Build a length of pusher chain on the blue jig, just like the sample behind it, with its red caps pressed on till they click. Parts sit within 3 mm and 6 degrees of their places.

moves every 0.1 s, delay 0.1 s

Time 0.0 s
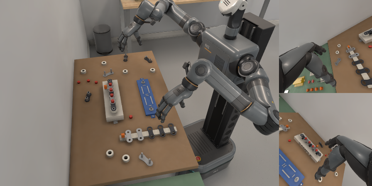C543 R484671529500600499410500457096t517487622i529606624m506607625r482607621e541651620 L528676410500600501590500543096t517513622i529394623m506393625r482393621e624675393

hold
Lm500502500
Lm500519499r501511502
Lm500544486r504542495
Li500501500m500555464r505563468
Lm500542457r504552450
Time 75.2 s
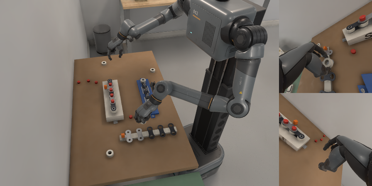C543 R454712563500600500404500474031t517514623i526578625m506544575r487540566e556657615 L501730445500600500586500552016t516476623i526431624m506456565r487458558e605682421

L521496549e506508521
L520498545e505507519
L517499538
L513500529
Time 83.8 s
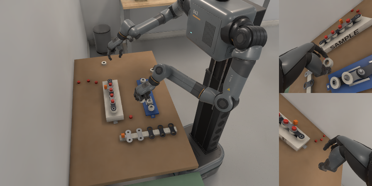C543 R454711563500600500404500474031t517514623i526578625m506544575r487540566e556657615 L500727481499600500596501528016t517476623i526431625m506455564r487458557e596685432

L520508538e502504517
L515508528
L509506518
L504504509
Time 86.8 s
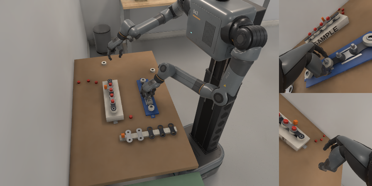C543 R454711563500600500404500474031t517514623i526578625m506544575r487540566e556657615 L508742500500600500596500528021t516479623i526428625m506455564r487458557e597688444

L500479500m500500506r500501505e498499497
L500473500t500501500m500500506r500501506e497499497
L500470500m500500506r500501505e497500499
L500467500e497500501
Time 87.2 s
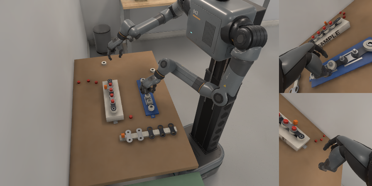C543 R454711563500600500404500474031t517514623i526578625m506544575r487540566e556657615 L508732500500600501596500528027t517484623i526424625m506456571r487460563e596687443

L500467500499500500500r500500502e496500502
L500474501m500500501e496499502
L500483501
L500491500
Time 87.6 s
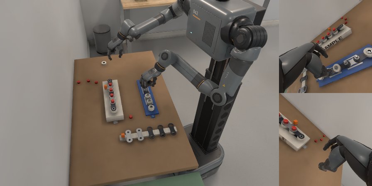C543 R454711563500600500404500474031t517514623i526578625m506544575r487540566e556657615 L508720500500600500596500528027t517484623i526424625m506456574r487460566e595687444

hold
hold
hold
B496500500
B484500500
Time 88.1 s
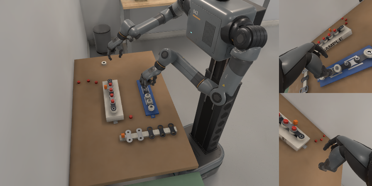C543 R454711563500600500404500474031t517514623i526578625m506544575r487540566e556657615 L508719500500600500596500528027t517484623i526424625m506456574r487460566e594687444

B469500500
R505497502500500500500 L505498502 B456500499
B449500499
B450500499
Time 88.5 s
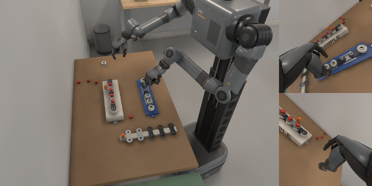C543 R464712568501600500404501473031t517514623i526578625m506544575r487540566e566657620 L517719504501600500596499528027t517484623i526424625m506456574r487460566e605687449

B458500499
B472500499
B488500500
hold
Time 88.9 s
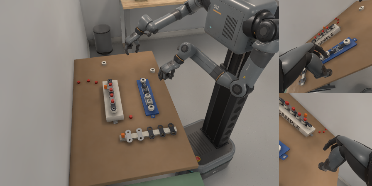C543 R483711577499600500403499474031t517514623i526578625m506544575r487540566e583657628 L536718514499600499596501528027t517484623i526424625m506456574r487460566e621687457

hold
hold
hold
hold
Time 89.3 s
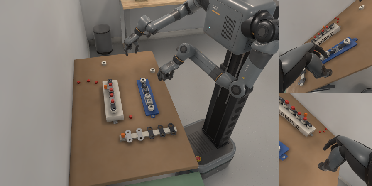C543 R481712576500600500404500474031t517514623i526578625m506544575r487540566e583657628 L535719513500600500596500528027t517484623i526424625m506456574r487460566e622687457

hold
hold
hold
hold
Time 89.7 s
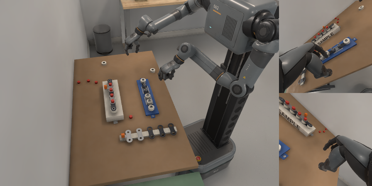C543 R482711577500600500404500474031t517514623i526578625m506544575r487540566e583657628 L535719513500600500596500528027t517484623i526424625m506456574r487460566e622687457

R489502504500501500500 L501496488500499500500
R476506509500503500500 L502492473500497500500
R464511512500504500500 L501489460500496500500
R456514514500504500500 L501488452500495500500
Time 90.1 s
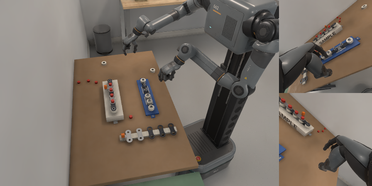C543 R477713579500600500403500476031t517514623i526578625m506544575r487540566e579658627 L536717508500600500595500530027t517484623i526424625m506456574r487460566e624687455

R454517514500504501500 L501489449500494500500e514496476
R455519515500505501500 L502490448500494500500e514494475
R457521515500505501500 L502491448500494500500
R457522516500505501500 L502493448500494500500
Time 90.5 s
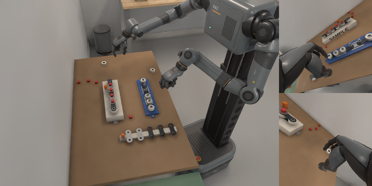C543 R457720585501600500402501482031t517514623i526578625m506544575r487540566e565661620 L536712486500600500593500538027t517484623i526424625m506456574r487460566e630685444

R458525515501504501500 L502495448499494500500
R459526514501504501500 L501497448499495500500
R464525512500504501500 L501498448500495500500e514490480
R470522510500503501500 L502500447500494500500e513489481
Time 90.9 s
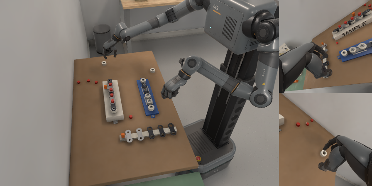C543 R439731592501600500401501488031t517514623i526578625m506544575r487540566e549662608 L536710463500600500589500545027t517484623i526424625m506456574r487460566e637682436

R478516508501502501500 L502501447500494500500
R485511505501502501500 L502503448500494500500
R493506502 L502504454499495500500
R498502501 L502504460499495500500
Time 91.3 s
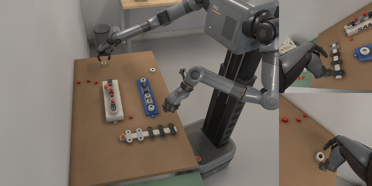C543 R429739595500600500400500492031t517514623i526578625m506544575r487540566e536660595 L536711440500600501585499553027t517484623i526424625m506456574r487460566e643678429

L502503470
L501503480500498501500
L500501490
L500501497500499500500
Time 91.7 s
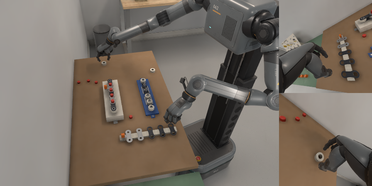C543 R428739596500600500400500492031t517514623i526578625m506544575r487540566e536660594 L536712426500600500582500557027t517484623i526424625m506456574r487460566e645676426

hold
hold
R499507499
R497513498t500503500i500497500
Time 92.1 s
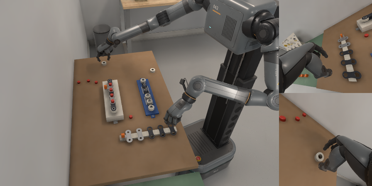C543 R428739596500600500400500492031t517514623i526578625m506544575r487540566e536660594 L536712425500600500582500558027t517484623i526424625m506456574r487460566e645676426

R497514498 L500500500
R498512499t500508499i499493499m500500498r500500498
R500508500t500504500i500496500m500499500r500500501
Rt500508500i500496500m500500501r500500501
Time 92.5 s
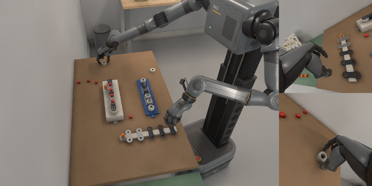C543 R427745595500600500400500492025t517518623i526575625m506544575r487540566e530658585 L536712426500600500582500558027t517484623i526424625m506456574r487460566e645676426

Rt500502501i500497501m500500501
R500500501t500503500i500496500
Rt500501500i500498500
R500500498t500507498i499494498m500500498r500500498
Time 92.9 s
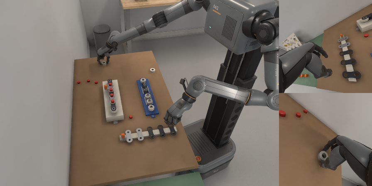C543 R427746595500600500400500492019t517522624i526571625m506544575r487540567e529657583 L537712426500600500582500558027t517484623i526424625m506456574r487460566e645676426

R504493495t501513497i499488497m500500497r500500497
R508484494t501515496i499486496m500500497
R517483487t502515497i499485496m500500497r500500497e534520532
R530486475m500500497r500500497e541524527
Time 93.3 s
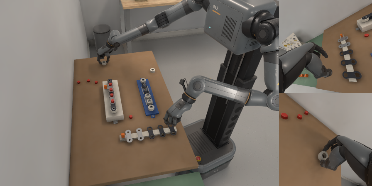C543 R428743593500600500400500492016t516524623i526569625m506544572r487540564e535661591 L536713425500600500582500558027t517484623i526424625m506456574r487460566e645676426

R539489466m500500497r500500497
R542490463m500500497r500500497
R542491462
R542492463t504514497m500500497r500501497
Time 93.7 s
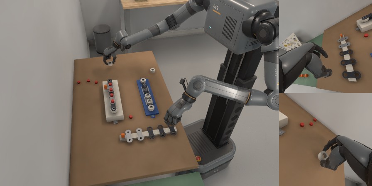C543 R443737581499600501400499493016t515525623i526569625m506544569r487540561e554671601 L536712426500600500582500558027t517484623i526424625m506456574r487460566e645676426

R542492463
R542492463m500500497r500501498
R542492463
R543492462
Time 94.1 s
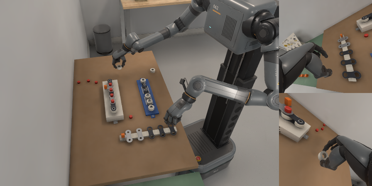C543 R461733565499600500400499493016t516524623i526569625m506544566r487541558e568676603 L536712426500600500582500558027t517484623i526424625m506456574r487460566e645676426

R543493462m500501499r500501499
R543495462
R543497462e522508493
R542498463
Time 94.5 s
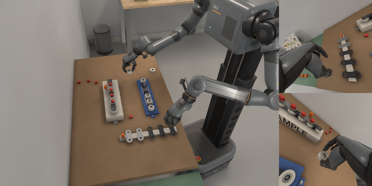C543 R479729549499600500400499493016t516524623i526569625m506545564r486542557e580681600 L536712426500600500582500558027t517484623i526424625m506456574r487460566e645676426

R540499465
R537499468
R530500474
R521501481
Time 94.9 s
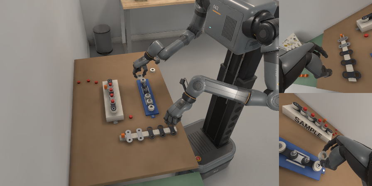C543 R497728533500600500400500493016t516524623i526569625m506545564r486543557e589684595 L536712426500600500582500558027t517484623i526424625m506456574r487460566e645676426

R513501489
hold
hold
hold
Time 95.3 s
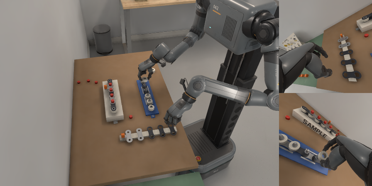C543 R503729528500600500400500493016t516524623i526569625m506545564r486543557e592685593 L536712426500600500582500558027t517484623i526424625m506456574r487460566e645676426

R500506496
R499512493
R499514495
R500514498
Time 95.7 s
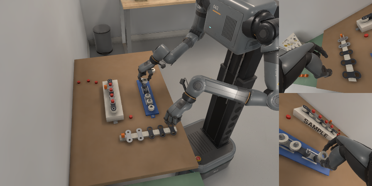C543 R503731526500600500400500493016t516524623i526569625m506545564r486543557e591685591 L537712426500600500582500558027t517484623i526424625m506456574r487460566e645676426

R501514500
R501512501
R500506501
R500502500
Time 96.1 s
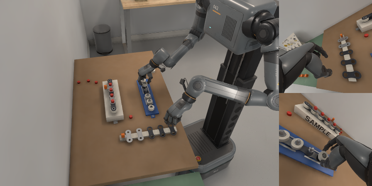C543 R503737526500600500400500493016t516524623i526569625m506545564r486543557e591685591 L536712426500600500582500558027t517484623i526424625m506456574r487460566e645676426

hold
hold
R500503500
R500507500
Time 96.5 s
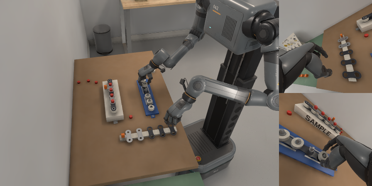C543 R503738526500600500400500493016t516524623i526569625m506545564r486543557e591685591 L536712426500600500582500558027t517484623i526424625m506456574r487460566e645676426

R500508500
R500506500t503511498i499489497
R500502500t501504499i500496499
Rt500499500i500501500
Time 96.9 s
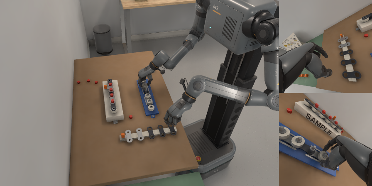C543 R503740526500600500400500493016t517524623i526569625m506545564r486543557e592686590 L536712426500600500582500558027t517484623i526424625m506456574r487460566e645676426

Rt500499500i500501500
R500499500t500498500i500502500
Rt500498500i500502500
R500498500t500494500i500505500m500500502r500499502
R500489501i500504500m500499505r500499505e498498505
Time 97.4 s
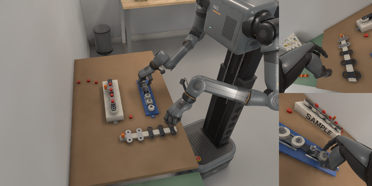C543 R503740526500600500400500493020t516522623i526572625m506545564r486543557e592686590 L536712426500600500582500558027t517484623i526424625m506456574r487460566e645676426

R501479503500499501500t500497500i500502500m500498507r500499505
R503474510500498500500t500496500i500503500m500499507r500499506
R506475521500497500500m500500506r500499505
R510485534500494500500r500499504
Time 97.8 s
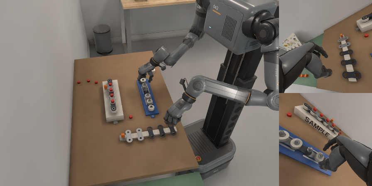C543 R503733528500600500400500492026t516517623i526576625m506543571r487541562e592684593 L536712425500600500582500558027t517484623i526424625m506456574r487460566e645676426

R514497544500493499500t501499500
R515505548500492499500r500500501
R515509548500492500500r500500501
R514513547499493500500
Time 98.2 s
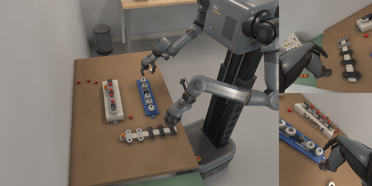C543 R509730545500600500402500482030t517514623i526578625m506544574r487540566e601675609 L536712426500600500582500558027t517484623i526424625m506456574r487460566e645676426

R514516546500493500500
R513515541500494500500
R510513535500495500500m500500501
R507511526500496499500
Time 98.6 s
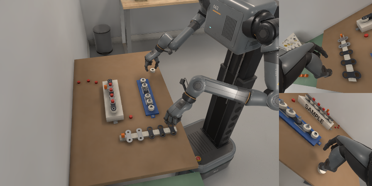C543 R515736565500600500404499471030t517514623i526578625m506544574r487540567e609662621 L536712426500600500582500558027t517484623i526424625m506456574r487460566e645676426

R505508517500497499500
R503504509
hold
hold
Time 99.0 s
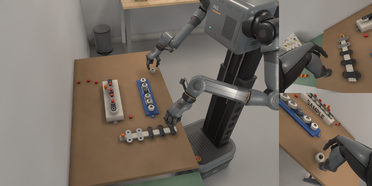C543 R518739573500600500406500467030t517514623i526578625m506544575r487540567e610657625 L536712426500600500582500558027t517484623i526424625m506456574r487460566e645676426

R500500499
hold
hold
R498506499
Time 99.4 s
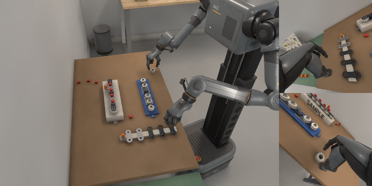C543 R518739573500600500406500467030t517514623i526578625m506544575r487540567e610657625 L536712426500600500582500558027t517484623i526424625m506456574r487460566e645676426

R497512498t500503500i500497500
R498514498m500500499
R500512499t500507500i499493500m500500498r500500498
R500507500t500504500i500497500m500501500r500501500
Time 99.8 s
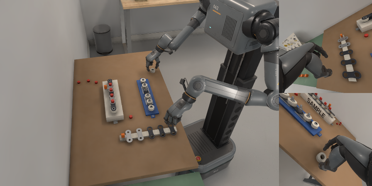C543 R517743572500600500406500467027t517516623i526576625m506544575r487540567e609659623 L536712426500600500582500558027t517484623i526424625m506456574r487460566e645676426

R500503501t500508500i500496500m500500501r500500501
Rt500503500i500496500m500500501r500500501
Rt500503500
hold
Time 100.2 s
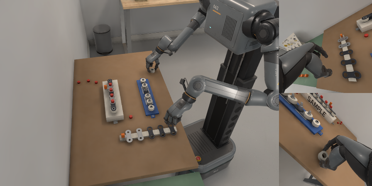C543 R517745572500600500406500467019t517522623i526572625m506544575r487540567e609660623 L537712426500600500582500558027t517484623i526424625m506456574r487460566e645676426

R500499499t500508498i499493498m500500498r500500498
R500490496t501514497i499487497m500500497r500500497
R498480490500501501500t502515496i499486496m500500497r500500497e499496503
R495477476500503500500t503515497i499485496m500500497r500500497
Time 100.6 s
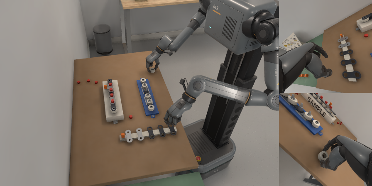C543 R517743571500600500406500467017t516523623i526570625m506544573r487540565e609660623 L536712426500600500582500558027t517484623i526424625m506456574r487460566e645676426

R492478461500505500500t503515497m500500497r500500497
R490478454500506500500m500500497r500500497
R490479452501507500500m500500497r500500497
R489481451501507500500
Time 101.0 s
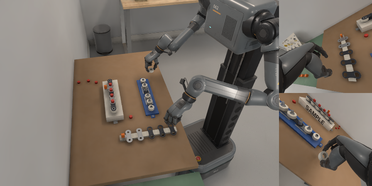C543 R513734557500600500404500474016t516524623i526570625m506544570r487540561e606667618 L537712426500600500582500558027t517484623i526424625m506456574r487460566e645676426

R489484451500506500500m500500497r500501497
R490490451500506500500e477526464
R490495451500506500500m500500497r500501498e477524462
R490499455500506501500e479520462
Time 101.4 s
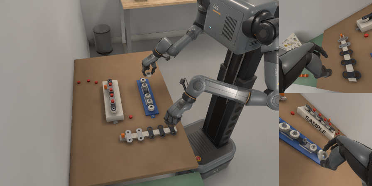C543 R509727536500600500401500484016t516524623i526570625m506544566r487541558e598679603 L537712426500600500582500558027t517484623i526424625m506456574r487460566e645676426

R492503461500505501500e483514466
R494504471500504500500t504515497m500501499r500501499
R496503481
R499502491499501500500
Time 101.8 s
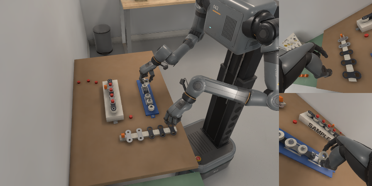C543 R504728519500600501400500491016t516524623i526570625m506544564r487542557e590686588 L536712425500600500582500558027t517484623i526424625m506456574r487460566e645676426

hold
R500500500
hold
R500501499
